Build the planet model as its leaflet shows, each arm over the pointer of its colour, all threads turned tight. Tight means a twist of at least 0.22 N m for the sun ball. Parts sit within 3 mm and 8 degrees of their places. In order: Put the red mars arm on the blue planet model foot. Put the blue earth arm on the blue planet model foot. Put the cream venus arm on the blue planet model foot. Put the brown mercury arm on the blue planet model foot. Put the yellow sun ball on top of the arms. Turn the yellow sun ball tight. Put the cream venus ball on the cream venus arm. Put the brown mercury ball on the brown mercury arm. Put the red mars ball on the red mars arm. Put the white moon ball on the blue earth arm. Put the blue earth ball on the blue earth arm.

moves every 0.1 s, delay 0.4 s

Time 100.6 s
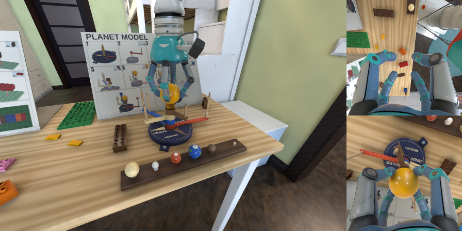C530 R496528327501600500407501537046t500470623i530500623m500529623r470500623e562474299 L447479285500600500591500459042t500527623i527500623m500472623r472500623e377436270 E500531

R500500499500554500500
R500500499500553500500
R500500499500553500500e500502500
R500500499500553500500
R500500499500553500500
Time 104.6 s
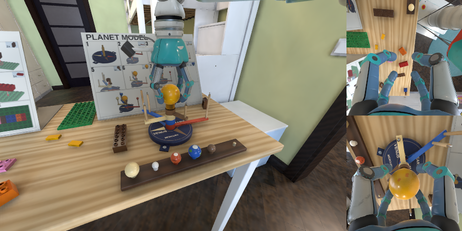C530 R496529327500600499537501593061t500463623i537500623m500538623r462500623e563476299 L447480285500600500591500459042t500527623i527500623m500472623r472500623e377436270 E500531

R500498499500445500500
R500498500500444500500
R500498500500444500500
R500499499500445500500
R500499499500444500500
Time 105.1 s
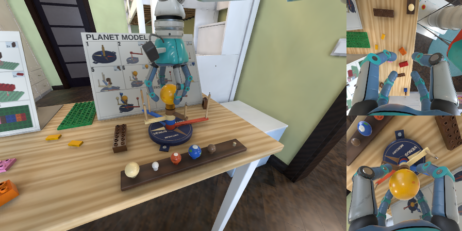C530 R496529327500600499439501579061t500463623i537500623m500538623r462500623e563474299 L447479285500600500591500459042t500527623i527500623m500472623r472500623e377436270 E500531

R500499499501444500500e501496500
R500498499501444500500
R501498499500445500500
R501499499500445500500
R500499499500445500500
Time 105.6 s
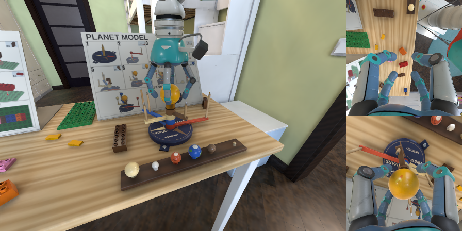C530 R496529327500600499401500487061t500463623i537500623m500538623r462500623e563474299 L447479285500600500591500459042t500527623i527500623m500472623r472500623e377436270 E500531

R500499499500444500500
R500499499500445500500e501497500
R500498500500445500500
R500498500500447500500
R500498499501455500500
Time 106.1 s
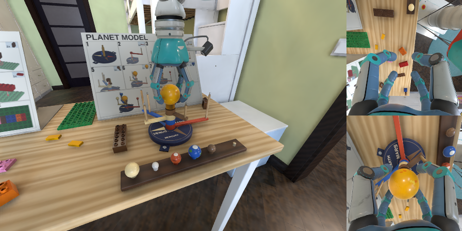C530 R496529327500600499461499408061t500463623i537500623m500538623r462500623e563474299 L447480285500600500591500459042t500527623i527500623m500472623r472500623e377436270 E500531

R500499499501468500500
R500498499500483500500
hold
hold
hold
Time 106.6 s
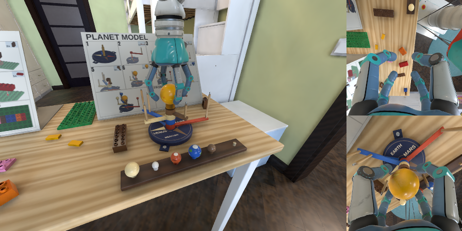C530 R496529327500600499550499413061t500463623i537500623m500538623r462500623e563473299 L447479285500600500591500459042t500527623i527500623m500472623r472500623e377436270 E500531

Rt500505500i496500500m500495500r505500500
hold
Rt500505500i496500500m500495500r505500500
Rt500505500i496500500m500495500r505500500
Rt500499500i496500500m500495500r505500500
Rt500499500i496500500m500495500r502500500
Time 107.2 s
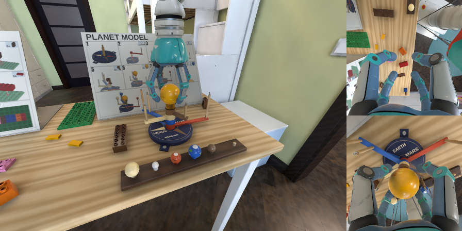C530 R496529327500600499558499418057t500465623i536500623m500536623r464500623e563473299 L447479285500600500591500459042t500527623i527500623m500472623r472500623e377436270 E500531

Rt500503499i498500500m500497499r503500499
Rt500510498i490500498m500489497r511500497
Rt500515496i482500494m500482493r519500494
Rt500515495i480500492m500479491r521500492
R500499499500506500500i481500493
R500498499500517500500m500480492
R500498499500531500500e500497500
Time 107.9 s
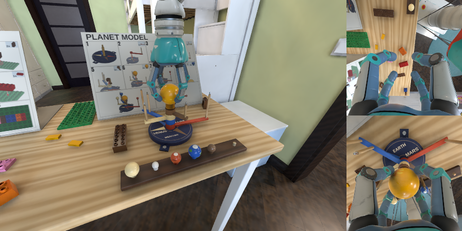C530 R496529327500600499558499418048t500469623i531500623m500530623r469500623e563473299 L447479285500600500591500459042t500527623i527500623m500472623r472500623e377436270 E500531

R500498499500544500500
R500498499500552500500
R501498499500556500500
R501498499500556500500
R501498499500555500500e501500500
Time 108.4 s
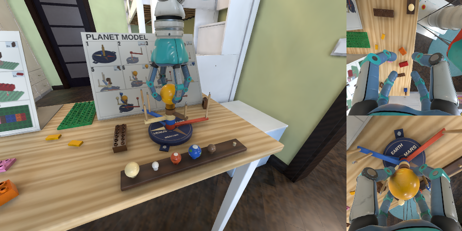C530 R496529327500600499527499404046t500469623i530500623m500529623r470500623e563473299 L447480285500600500591500459042t500527623i527500623m500472623r472500623e377436269 E500531

R501497499500556500500
R501497499500556500500
R501498499500556500500e500501500
R501497499500556500500
R501497499500556500500
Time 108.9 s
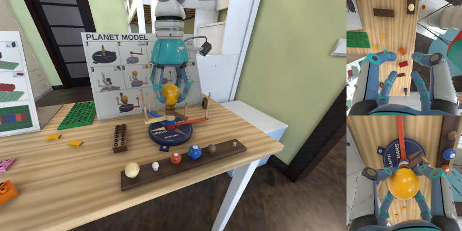C530 R496529327500600500432500427046t500470623i530500622m500529623r470500623e563473299 L447480285500600500591500459042t500527623i527500623m500472623r472500623e377436269 E500531

R501497498500555500500e501500500
R500497498500555500500i481501493m500481493r519501493
R500497498500555500500i481501493r520501493
R500497498500556500500i481501493r520501493e499501500
R500497498500556501500i481501493r520501492
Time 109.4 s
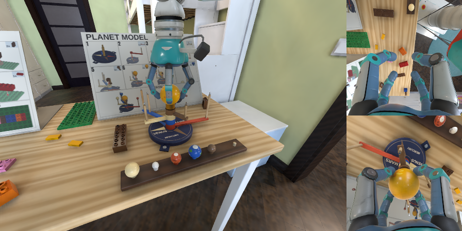C530 R496529327500600500403500523046t500470623i530500622m500529623r470500623e563474299 L447480285500600500591500459042t500527623i527500623m500472623r472500623e377436269 E500531

R500497498500556501500i481502493r520502492
R500497498500555500500i481502493r520502492e500500500
R500497498500555500500i481502493r519502493
R500497498500556500500i481502493r519502493
R500497499500555500500i481502493r519502493
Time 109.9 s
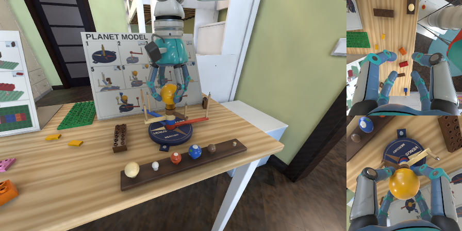C530 R496529327500600499470501595046t500470623i530500623m500529623r470500623e563476298 L447479285500600500591500459042t500527623i527500623m500472623r472500623e377436269 E500531

R500497499500555500500i481502493r519502493
R500497499500556500500i481502493r519502493e500500500
R500497499500556500500i481502493r519502493
R500497499501549500500i481502493r519502493
R500497499501538500500i481502493r520502493
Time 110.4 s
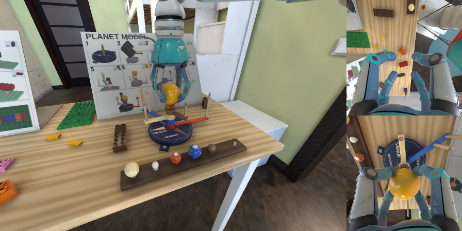C530 R496529327500600499567501574046t500470623i530500623m500529623r470500623e563477298 L447479285500600500591500459042t500527623i527500623m500472623r472500623e377436269 E500531

R500497499500525500500i481503493r519503493
R500497499500511500500i481503493r519503493
Ri481503493r520503493
Ri481503493r520503493
Ri481503493r520503493
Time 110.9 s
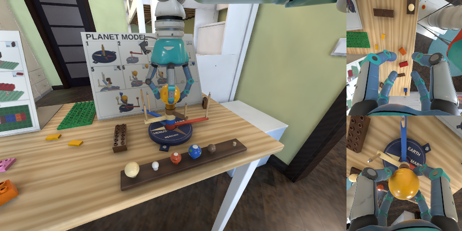C530 R496529327500600499600500497046t500470623i530500623m500529623r470500623e563478298 L447479285500600500591500459042t500527623i527500623m500472623r472500623e377436269 E500531

Ri481503493r520503493
Ri481503493r520503493
R500496499i481503493r520503493
R500495499i481503493r520503493
Ri481503493r520503493
Ri481503493r520503492
Ri481503493r520503492
Rt500511497i486503495m500485495r515503495
R500496499t500504499i495501499m500495499r505501499
Rt500499500i501500500m500501500r499500500
Rt500498500i502500500m500502500r498500500
Rt500497500i503500500m500503500r497500500
Rt500496500i504500500m500503500r497500500
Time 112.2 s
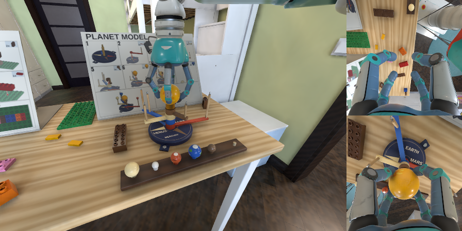C530 R496529327500600499600500492048t500469623i531500623m500530623r470500623e563478298 L447479285500600500591500459042t500527623i527500623m500472623r472500623e377436269 E500531

Rt500496500i504500500m500505500r495500500
hold
Ri502500500
Rt500499500
Ri501500500
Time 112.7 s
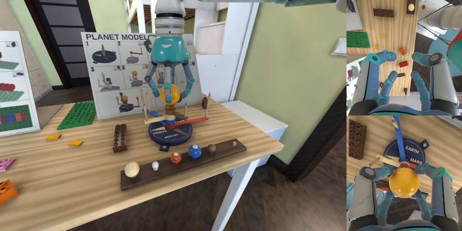C530 R496528327500600499600500492057t500464623i535500623m500535623r465500623e563478298 L447479285500600500591500459042t500527623i527500623m500472623r472500623e377436270 E500531

hold
R500500499500498500500
R500500499500488500500
R500499499500476500500
R500498499500462500500e499495501
R500498499500451500500
R500498499500446500500
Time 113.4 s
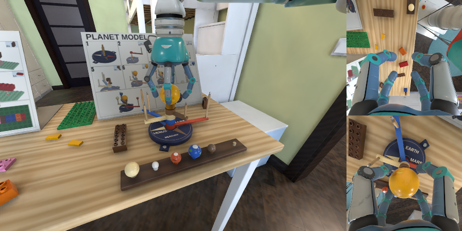C530 R496529327500600499600500495061t500462623i537500623m500537623r462500623e563478298 L447479285500600500591500459042t500527623i527500623m500472623r472500623e377436270 E500531

R500499499500444500500
R500498499500444500500
R500498499500445500500e501495500
R500499499500444500500
R500499499500445500500
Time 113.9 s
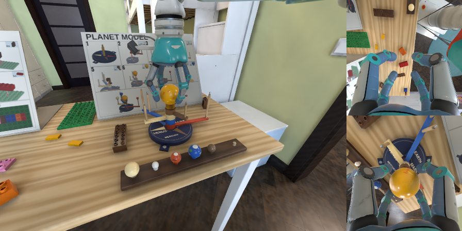C530 R496529327500600499571500570061t500462623i537500623m500537623r462500623e563476298 L447479285500600500591500459042t500527623i527500623m500472623r472500623e377436270 E500531

R500499499500445500500
R500498499500445500500
R500498500500444500500e501497500
R500498499500444500500
R500498499500445500500
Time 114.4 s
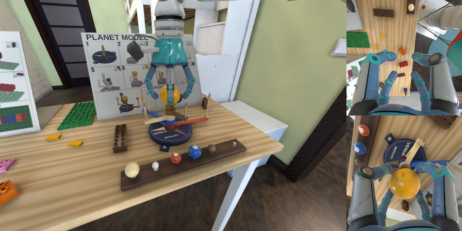C530 R496529326500600499476501597061t500462623i537500623m500537623r462500623e563475299 L447480285500600500591500459042t500527623i527500623m500472623r472500623e377436270 E500531

R500498499500445500500
R500499500500445500500e500496500
R500499500500445500500
R501498499500444500500
R501499499500444500500
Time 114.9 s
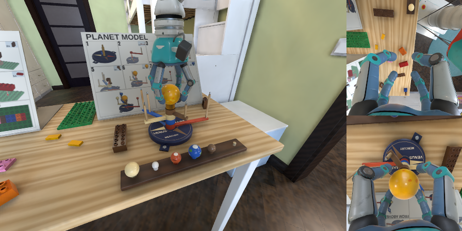C530 R496529326500600499404500528061t500462623i537500623m500537623r462500623e563474299 L447479285500600500591500459042t500527623i527500623m500472623r472500623e377436270 E500531

R500499499500444500500
R500499499500445500500
R500498499500445500500e501496500
R500498499500445500500
R500498499500444500500
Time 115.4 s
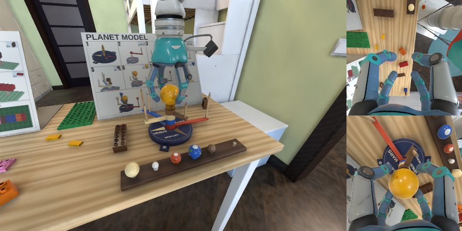C530 R496529327500600499427500431061t500462623i537500623m500537623r462500623e563474299 L447480285500600500591500459042t500527623i527500623m500472623r472500623e377436270 E500531

R500499500500446500500
R500499500501456500500
R500498499500468501500
R500498499500483501500
R500498499500495500500
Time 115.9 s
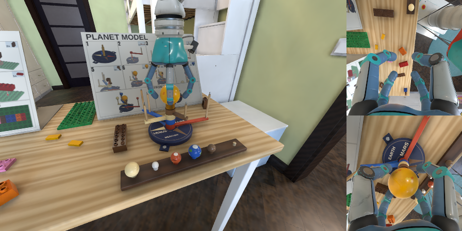C530 R496529326501600499522499402061t500462623i537500623m500537623r462500623e563473299 L447479285500600500591500459042t500527623i527500623m500472623r472500623e377436270 E500531

R500499499
hold
hold
hold
hold
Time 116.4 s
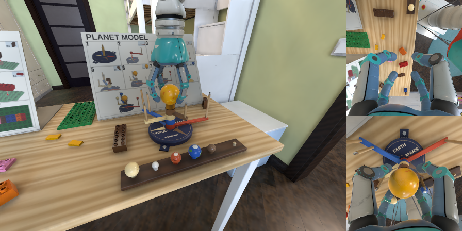C530 R496529327500600499558499418061t500462623i537500623m500537623r462500623e563473299 L447479285500600500591500459042t500527623i527500623m500472623r472500623e377436270 E500531

R500500499
hold
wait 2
Rt500505500i495500500m500495500r505500500
hold
Rt500505500i495500500m500494500r506500500
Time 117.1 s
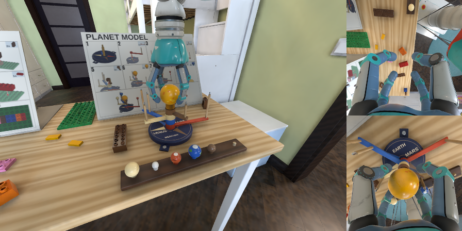C530 R496529327500600499558499418061t500462623i537500623m500537623r462500623e563473299 L447479285500600500591500459042t500527623i527500623m500472623r472500623e377436270 E500531

Rt500505500i495500500m500494500r506500500
Rt500501500i495500500m500494500r506500500
Ri501500500m500494500r501500500
Rt500505498i495500498m500494498r506500498
Rt500512497i487500496m500488495r514500495
Rt500516495i479500493m500481492r521500492
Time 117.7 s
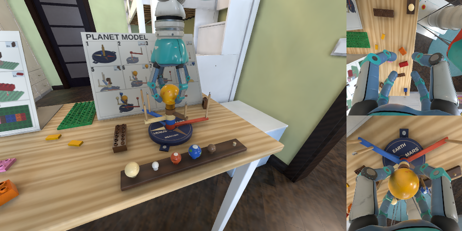C530 R496529327500600499558499418050t500467624i532500623m500530624r469500624e563473299 L447479285500600500591500459042t500527623i527500623m500472623r472500623e377436270 E500531

Rt500516495m500480492r521500492
R500497499500506500500
R500497499500517500500e500496500
R500497499500531500500
R500497499501545500500
R500497499500553500500
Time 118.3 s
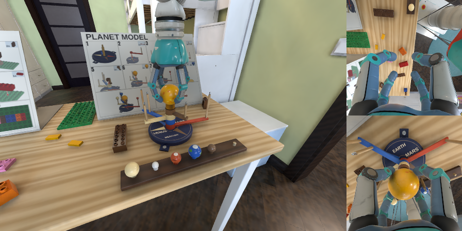C530 R496530327500600499555499416046t500469623i530500623m500529623r470500623e563473299 L447479285500600500591500459042t500527623i527500623m500472623r472500623e377436269 E500531

R501497499500555500500
R501497499500556500500e499499501
R501497499500555500500
R501497499500555500500
R501497499500556500500
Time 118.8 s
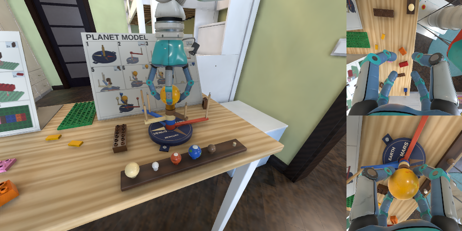C530 R496530326500600499476499403046t500469623i530500623m500529623r470500623e563474299 L447480285500600500591500459042t500527623i527500623m500472623r472500623e377436269 E500531

R501497499500556500500e500499500
R501497499500556500500
R501497499500556500500
R501497498500556500500
R501497498500556500500e501499500
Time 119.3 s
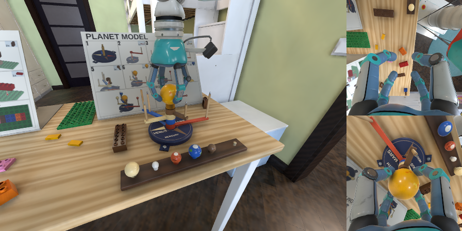C530 R496530327500600500404500471046t500469623i530500623m500529623r470500623e563474299 L447479285500600500591500459042t500527623i527500623m500472623r472500623e377436269 E500531

R501497498500555500500
R501497498500555500500
R501497498500556500500
R501497498500555500500
R501497498500555500500e501500500
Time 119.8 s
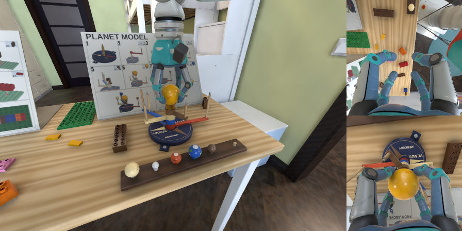C531 R496530327500600500426500568046t500469623i530500623m500529623r470500623e563474298 L447479285500600500591500459042t500527623i527500623m500472623r472500623e377436269 E500531

R501497498500556500500
R500496498500556500500
R500496498500556500500
R500497498500556500500e500499500
R500497498500555500500
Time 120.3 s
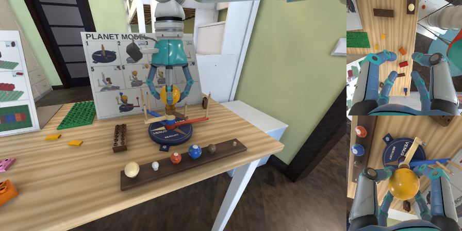C530 R496530327500600499521501598046t500469623i530500623m500529623r471500623e563476298 L447479285500600500591500459042t500527623i527500623m500472623r472500623e377436269 E500531

R500496498500555500500
R500496498500549500500
R500496498501538500500
R500496498501525500500
R500496499500511500500
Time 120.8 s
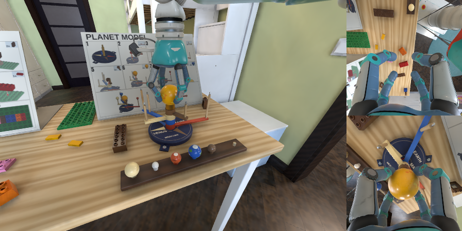C530 R496530327500600499595500531046t500469623i530500623m500529623r470500623e563477298 L447479285500600500591500459042t500527623i527500623m500472623r472500623e377436269 E500531

Ri480499492r520499492
hold
hold
Rt500508498i490499497m500490497r510499497
R500497499t500499500i500500501m500499500r501500500
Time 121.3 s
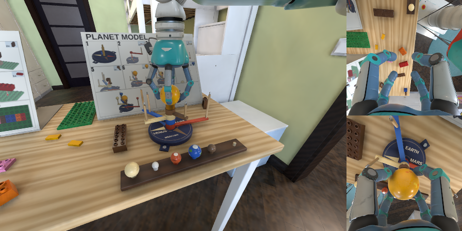C530 R496530327500600499600500492046t500469623i530500623m500529623r470500623e563478298 L447479285500600500591500459042t500527623i527500623m500472623r472500623e377436269 E500531

Rt500498500i501500500m500501500r499500500
Rt500498500i502500500m500502500r498500500
Rt500497500i503500500m500503500r497500500
Rt500495500i506500500m500507500r494500500
Rt500496500i505500500
Ri503500500
R500499499
hold
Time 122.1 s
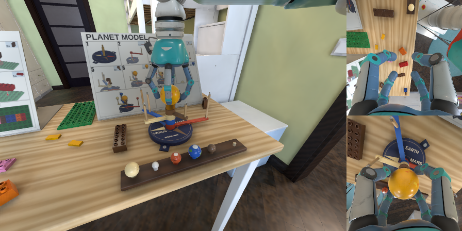C530 R496529327500600499600500492054t500465624i534500623m500532624r467500624e563478298 L447479285500600500591500459042t500527623i527500623m500472623r472500623e377436270 E500531

hold
R500499499
R500499499500494500500
R500499499500483500500
R500499499500469500500
R500499499500455500500
R500498499500447500500e500494501
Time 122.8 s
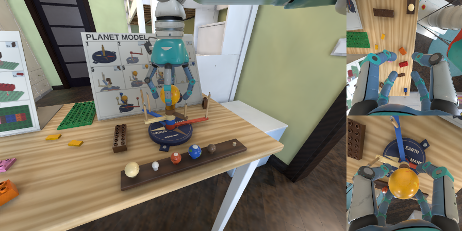C530 R496529327500600499600500493062t500462624i537500623m500538624r462500624e563478298 L447479285500600500591500459042t500527623i527500623m500472623r472500623e377436270 E500531

R500498499500445500500
R500498500500445500500
R500499499500445500500
R500498499500444500500
R500498499500444500500e501496500
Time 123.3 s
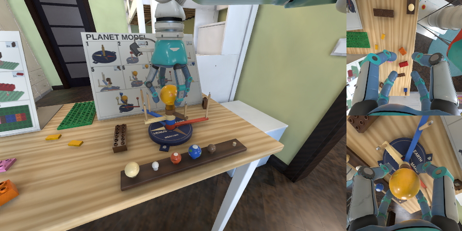C530 R496529327500600499578500562062t500462624i537500623m500538624r462500624e563476298 L447479285500600500591500459042t500527623i527500623m500472623r472500623e377436270 E500531

R500499499500444500500
R500499499500445500500
R500499499500445500500
R500498499500444500500
R500498499500444500500e501496500
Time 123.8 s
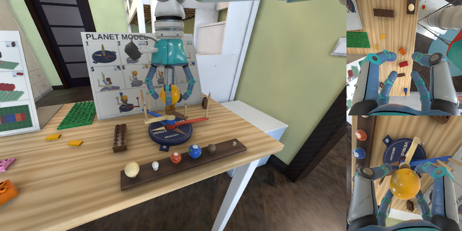C530 R496529327500600499486501599062t500462624i537500623m500538624r462500624e563475299 L447479285500600500591500459042t500527623i527500623m500472623r472500623e377436270 E500531

R500498499500445500500
R500498500500445500500
R500499500500444500500
R500499499500444500500
R500499499500445500500e501496500
